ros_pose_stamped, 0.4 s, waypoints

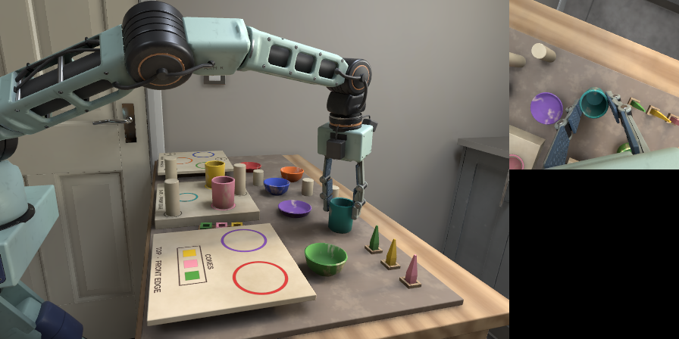R 715 -37 72, 11 7 -99, 58 -81 1, 54. Base. Camera 331 -643 366, 27 92 -30, 96 -28 2
pose: {position: {x: 0.7151, y: -0.0368, z: 0.0724}, orientation: {x: -0.950, y: -0.305, z: -0.066, w: 0.018}}
gripper: {position: 0.0541}
base: {forward: 0.0000, left: 0.0000, turn_left: 0.000}

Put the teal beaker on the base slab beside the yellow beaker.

pose: {position: {x: 0.7150, y: -0.0368, z: 0.0724}, orientation: {x: -0.950, y: -0.305, z: -0.066, w: 0.019}}
gripper: {position: 0.0499}
base: {forward: 0.0000, left: 0.0001, turn_left: 0.000}
